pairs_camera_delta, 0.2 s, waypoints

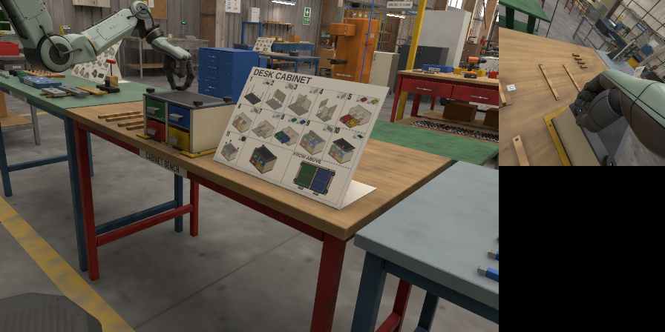R -246 -287 1340, -1 94 34, 99 6 -15, 17, tips 12 37 148, 32 72 149, 7 75 150, -14 52 68. Base. Camera 1233, 6 -94 -34

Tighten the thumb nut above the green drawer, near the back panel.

position x=+0 y=+0 z=-2 rotation rx=-0.1 ry=+0.3 rz=+0.2 grip=+1 thumb thumb_x=+0 thumb_y=+0 thumb_z=-1 index index_x=+0 index_y=+1 index_z=+0 middle middle_x=+0 middle_y=+0 middle_z=+0 ring ring_x=+0 ring_y=+0 ring_z=+0 | base forward=+0 left=+0 turn_left=+0.0
